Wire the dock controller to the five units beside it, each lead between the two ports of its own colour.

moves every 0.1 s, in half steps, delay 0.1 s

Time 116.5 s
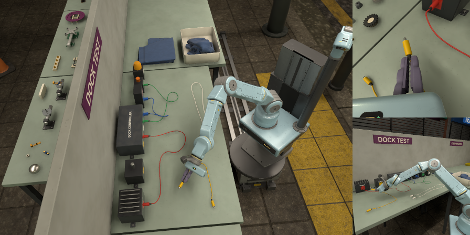C551 R492806400445548432422500563004e552754504

R442504557506554494500
R447506554508554490500
R444510553508554487500
R445514551508552487500
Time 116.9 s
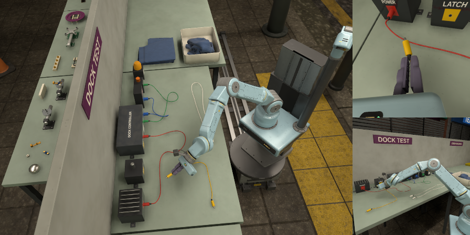C551 R480807413425552460453501588004e555752500

R446520545504552488500
R446530531502546492500
R444536517502540496500
R448530505502526499500
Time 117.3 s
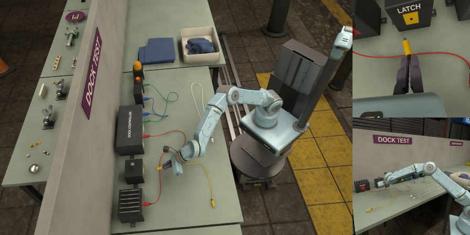C551 R469810422420559488486501599004e553760491

R456518498500516500500
R470508498
R484502498
hold
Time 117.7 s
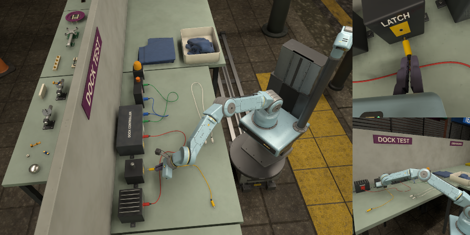C551 R458816423420560503504500600004e549772484

hold
hold
hold
R497502499
R493502497501502502500
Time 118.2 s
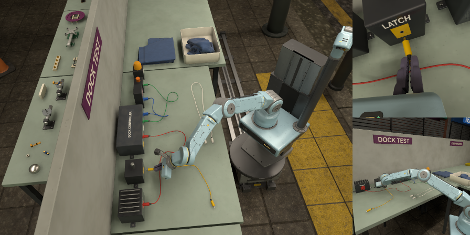C551 R458815423420560503503500600004e549772484

R490502495
R490500495499502503500
R490498499
R490500499
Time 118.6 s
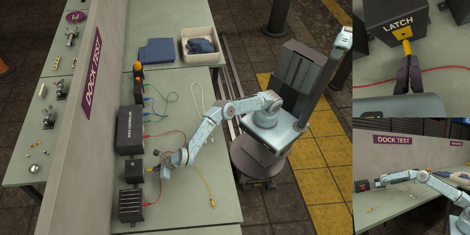C551 R456816422420559504504500600004e549775482

R490502499
R490502499
R490498499
R488498500
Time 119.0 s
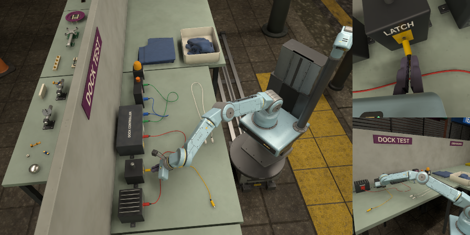C551 R454816422419559504505500600005e548778481

R486500500
R484500501
R482502505
R478502510
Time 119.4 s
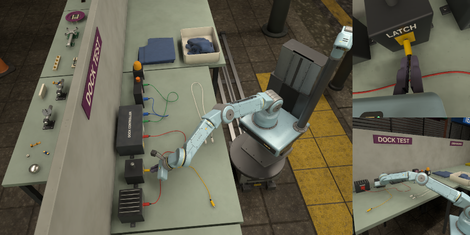C551 R453815421420559504505500600004e548780479

R473502510
R478502510
R473502510
R470502513
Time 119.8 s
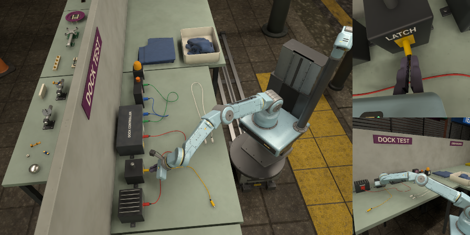C551 R452815422420560503504500600005e547781479

hold
hold
R475502509
R479502509
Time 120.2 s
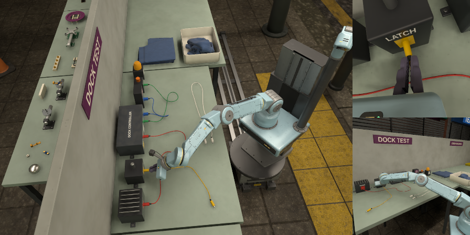C551 R451815422420561503504500600005e547782479

R483502507
R488502503
R492502503
R496502501
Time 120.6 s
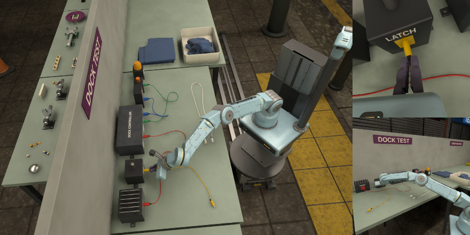C551 R451815422420560503504500600005e547781479

R498502501
hold
hold
R500502500500500500519
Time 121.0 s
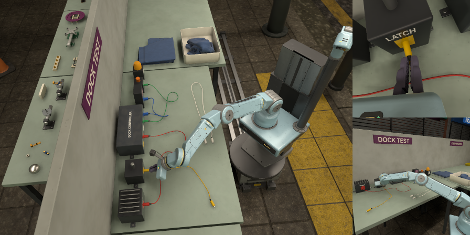C551 R451815422419559504505501600005e548780479

hold
hold
R500500500
R502498499
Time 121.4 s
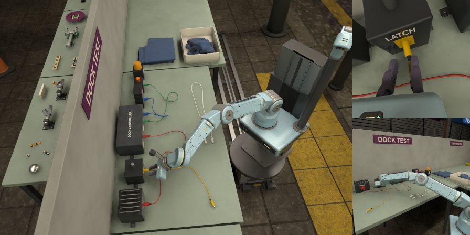C551 R451815422419559504505500600025e548780480

R516486499500498500500
R536470500500494500500
R554452498500482500500e515418548
R561446494500468500500e518410564
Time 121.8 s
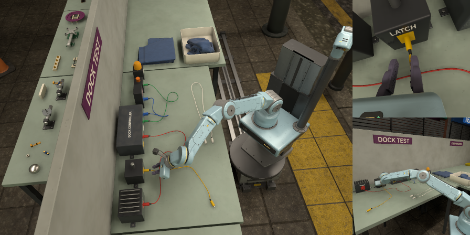C551 R457811421419559500501500600025e549774482

R564454484499456506500e522414567
R567470475498450511500e522428562
R566486469494448513500
R562494467493448514500
